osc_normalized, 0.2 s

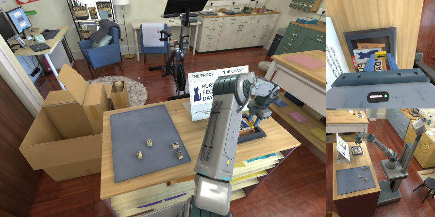R 431 -530 86, -1 -8 -100, -100 3 1, 35. Base. Camera 4 125 719, 72 -21 -67, -29 -96 0

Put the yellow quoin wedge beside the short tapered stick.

[0.014, -0.165, -0.021, 0.003, -0.001, 0.014, 1.00, 0.000, 0.000, 0.000]
